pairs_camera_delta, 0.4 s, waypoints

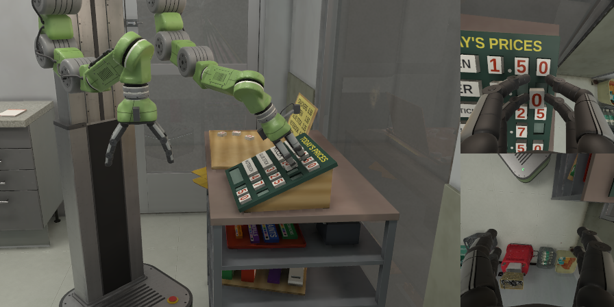R -222 9 1079, -1 95 32, 99 -4 15, 126, tips 18 -74 147, 18 74 147, -18 74 147, -18 -74 147. L 189 13 1268, 55 76 34, 16 30 -94, 22, tips 18 20 147, 18 -19 146, -18 -20 147, -18 19 147. Base. Camera 565, 1 -95 -32

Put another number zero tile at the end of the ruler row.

R: position x=+0 y=+0 z=+0 rotation rx=+0.0 ry=+0.0 rz=+0.1 ring ring_x=+0 ring_y=+0 ring_z=+0 | L: position x=+9 y=+20 z=-5 rotation rx=+1.0 ry=+1.6 rz=+0.0 thumb thumb_x=+0 thumb_y=+1 thumb_z=+0 index index_x=+0 index_y=+0 index_z=+0 middle middle_x=+0 middle_y=+6 middle_z=-1 ring ring_x=+0 ring_y=-5 ring_z=-1 | base forward=+0 left=+0 turn_left=+0.0
